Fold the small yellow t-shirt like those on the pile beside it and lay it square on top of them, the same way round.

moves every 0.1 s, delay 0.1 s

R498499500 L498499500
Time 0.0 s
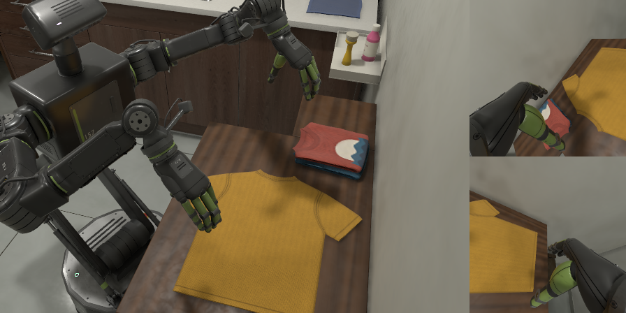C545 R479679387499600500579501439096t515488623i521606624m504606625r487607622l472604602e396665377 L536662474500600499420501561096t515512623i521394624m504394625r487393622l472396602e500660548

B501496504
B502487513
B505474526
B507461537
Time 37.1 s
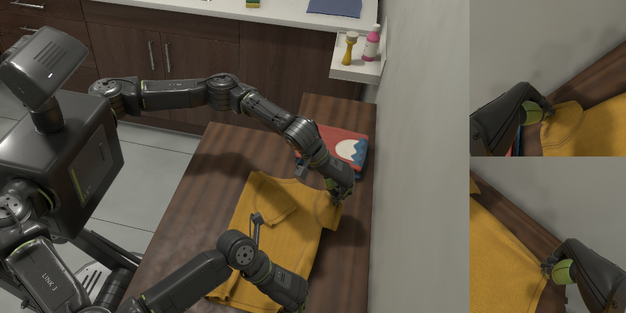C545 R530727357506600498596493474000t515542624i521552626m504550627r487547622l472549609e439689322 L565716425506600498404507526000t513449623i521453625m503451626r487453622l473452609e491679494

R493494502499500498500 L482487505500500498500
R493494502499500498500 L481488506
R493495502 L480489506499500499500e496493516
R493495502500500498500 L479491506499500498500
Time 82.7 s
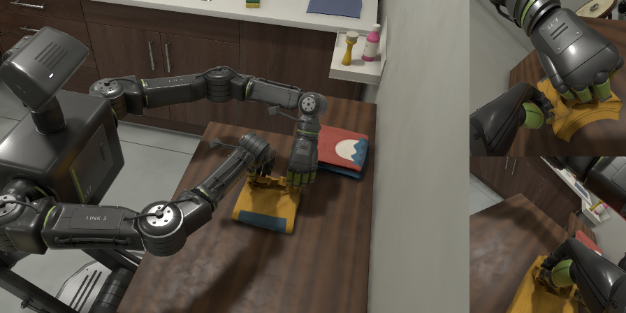C545 R515727456500600500526500597001t514537625i521552626m504553626r487548622l472549609e463681373 L542725448500600500526500596000t515459624i521444626m504446626r488452622l473450610e488685508

R498502499
hold
hold
hold
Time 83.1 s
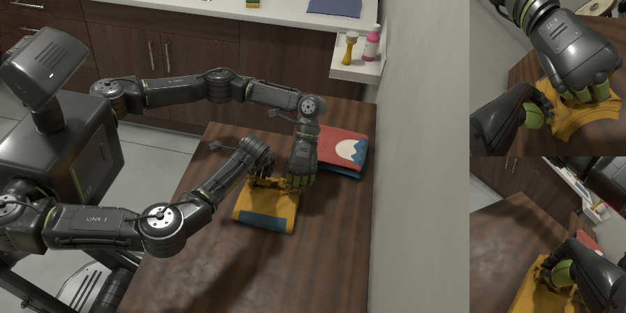C545 R515728456500600500526500597001t514537625i521552626m504553626r487548622l472549609e463681373 L542726448500600500526500596000t515459624i521444626m504446626r488452622l473450610e488686508

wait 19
Rt504531486m500491495 Lt503473487i499515494l499500500
Rt503517493i500496497m500501498r499509501l498508502 Lt502487494i500504497m500500498r499490501l498492501
Rt501492499i500518501m500513499r499524502l497524502 Lt500512500i500486500m499483500r499475502l497476502
Rt501475500i500529501m500523500r500531500l500532500 Lt500528500i500479500m500478500r499465501l499470500
Rt500470500i499523499m500521499r501521499 Lt499533500i500474500m500475499r501476499l501478499
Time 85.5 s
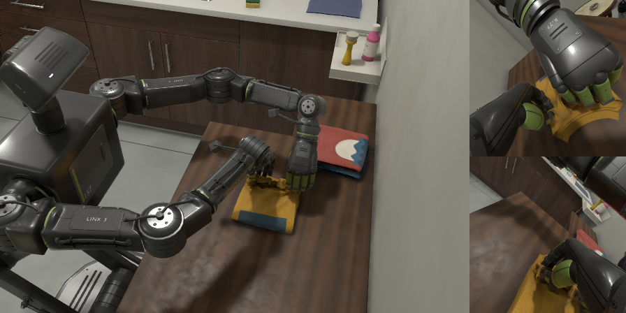C545 R515728456500600500526500597021t515531624i521567627m504566626r486569624l470571612e463681373 L542726448500600500526500596021t516468624i521432626m504432626r486429624l470429612e488686508

Rt500479500i500516498m500517499r502509498 Lt499522500i500485500m500485499l502489498
Rt500493499i500506498r501507499l501505499 Lt500508500r501497498l502494499
Rt500499500m500504500l501503499 Lm500499500
hold
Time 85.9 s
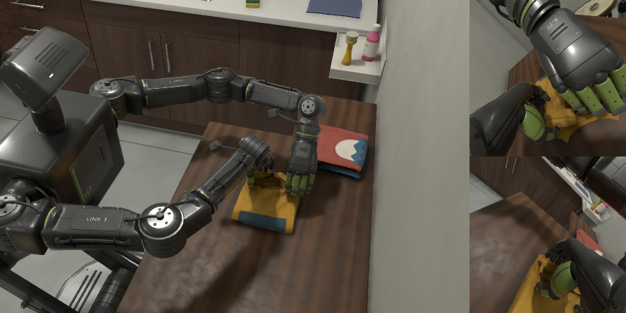C545 R515728456500600500526500597056t515511624i521583625m504582625r488582622l472584610e463681373 L542726448500600500526500596057t515489624i521417625m504417625r488417621l472416610e488686508

Rr500501500
R499498499
hold
R499498500 L499498500
hold
R498498500
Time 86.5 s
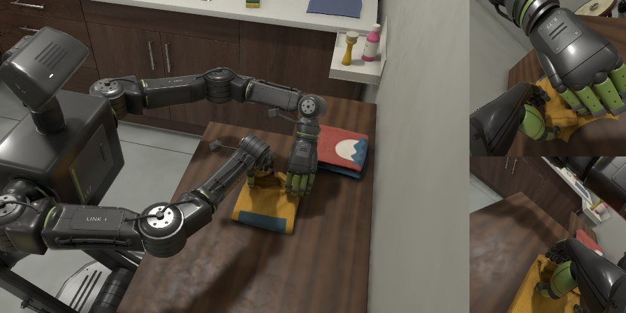C545 R515728456500600500526500597057t515511624i521583625m504583625r488583622l473585609e463681374 L542726448500600500526500596056t515489625i521417626m504418625r488417621l472415610e488685508

L498498500
R499498499501500500500
R499497498503500499500 L498497499502500500500
R499496497504500499500 L498496498505500499500
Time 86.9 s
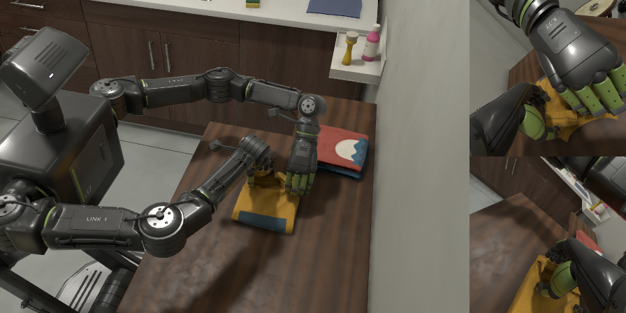C545 R515727456501600502526498597057t515511624i521583625m504583625r488583622l473585609e463682372 L542726448500600501526499596056t515489625i521417626m504418625r488417621l472415610e488685507

R498496497505500499500 L498495497506500498500
R498496497505500499500 L497495497505500498500
R499496498505500498500 L498495498505500499500
R499495498506500498500e499503491 L498496499505500499500
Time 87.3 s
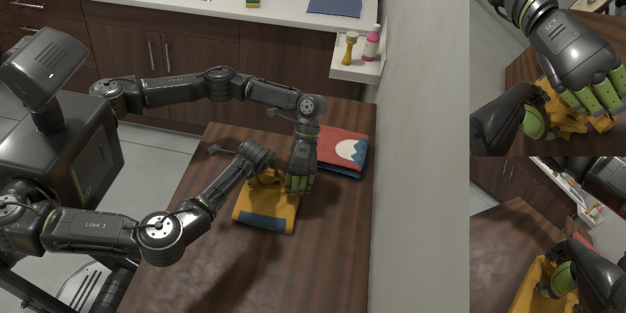C545 R515726455503600509526491596057t515511624i521583625m504583625r488583622l473585609e463684368 L542724447502600509526490596056t515489625i521417626m504418625r488417621l472415610e489683506

R498496498506500499500 L498496498505500498500
R499496498505500499500 L498495498505500498500
R499496498505500498500 L498495498505500499500
R498496497505500498500 L498496498505500499500
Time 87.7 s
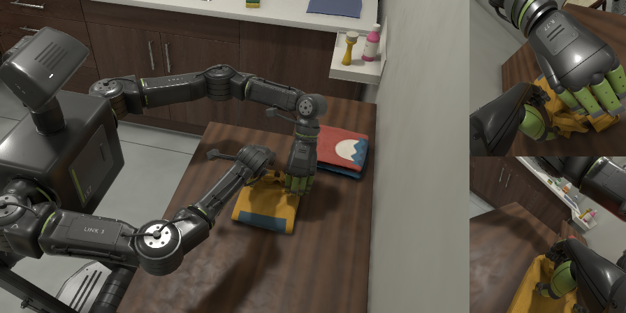C545 R515724455505598517525482595057t515511624i521583625m504583625r488583622l473585609e462685364 L542723447505598517526483595056t515489625i521417626m504418625r488417621l472415610e489681504

R499496497505500499500 L497496498505500498500e502492495
R499496498505500499500 L497496498505500498500
L498497499503500499500
hold
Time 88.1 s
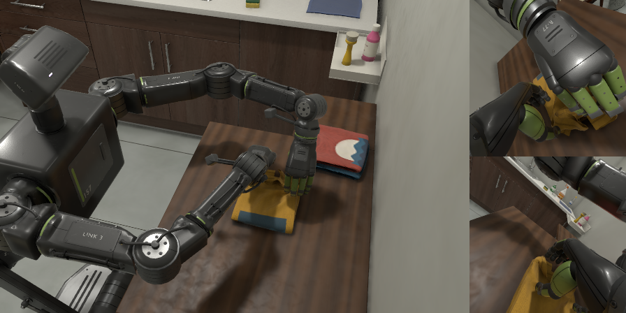C545 R515723454506597523525476594057t515511624i521583625m504583625r488583622l473585609e461687361 L541722447507597523525476594056t515489625i521417626m504418625r488417621l472415610e489678503

hold
R499500501502500499500 L498500501502500500500
R500501502504500499500 L498501503504500499500
R501502502504500499500 L498501503504500498500
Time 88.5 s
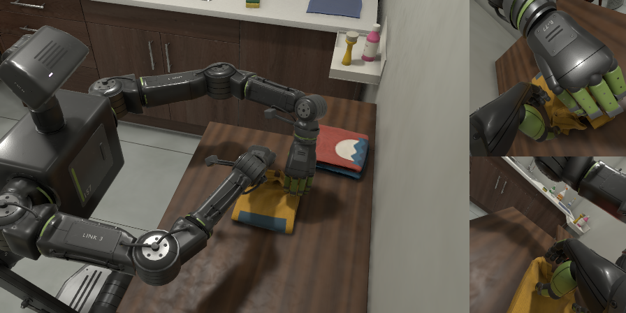C545 R515724455507596526525473593057t515511624i521583625m504583625r488583622l473585609e461689361 L541722448507596526525473593056t515489625i521417626m504418625r488417621l472415610e489678503

R501502503504500499500 L498501504504500499500
R501502505503500499500 L498502506503500499500
R501501506502500499500 L499501506502500499500
R501501507502500499500 L500501507
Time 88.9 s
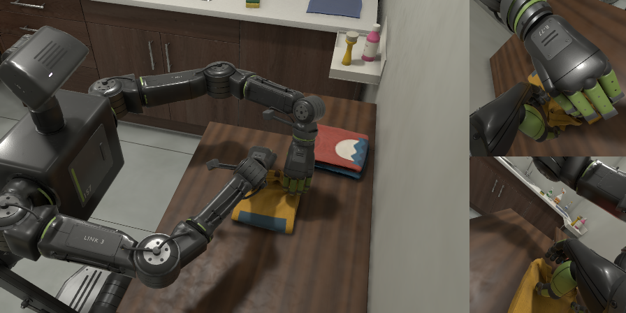C545 R516725458508595530524469592057t515511624i521583625m504583625r488583622l473585609e461692362 L541723451508595530525468592056t515489625i521417626m504418625r488417621l472415610e489678504

R501501507 L501501507501500500500
R501501507501500500500 L501501507501500500500
R500501507501500500500e502499508 L500501507501500500500
R501502506e502495507 L500501507502500499500
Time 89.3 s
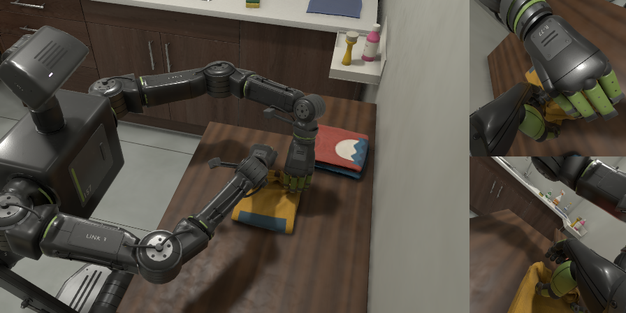C545 R517726461508594532524467591057t515511624i521583625m504583625r488583622l473585609e462692365 L542724454508595532525467591056t515489625i521417626m504418625r488417621l472415610e489678505

R501501507501500499500e502497508 L500501507
R501499507e501499508 L500500507
R501500506e501499508 L501500507
R500499507e501501509 L501499507
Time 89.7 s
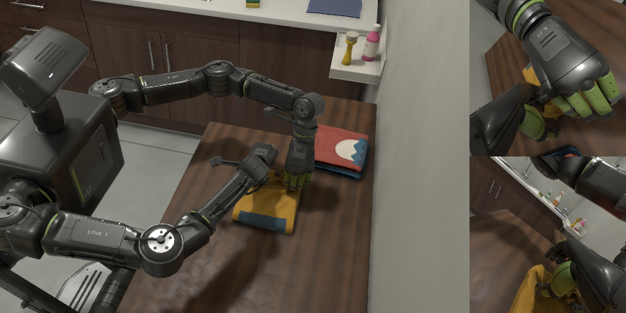C545 R519727464509594533524466591057t515511624i521583625m504583625r488583622l473585609e462691368 L543725457509594533525466591056t515489625i521417626m504418625r488417621l472415610e488678507

R500499507e501502510 L500499507
R500500507e500502509 L500499507
R501499507e501501511 L501500507
R501500507e501500511 L501500507
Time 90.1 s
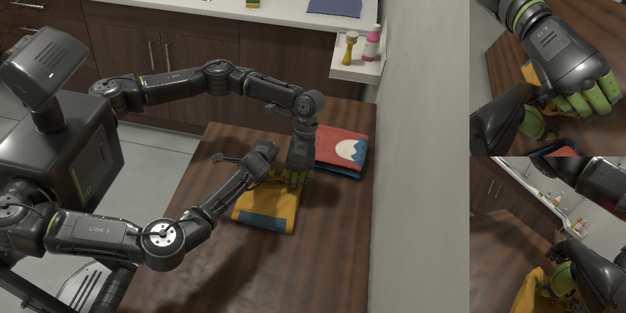C545 R519727468509594533524466591057t515511624i521583625m504583625r488583622l473585609e463691372 L544726461509594533525466591056t515489625i521417626m504418625r488417621l472415610e488679508

R501499507e500501510 L501500507
R500499507e500502510 L500500507
R500500507e500503511 L500500507
R501499507e499501510 L501499506
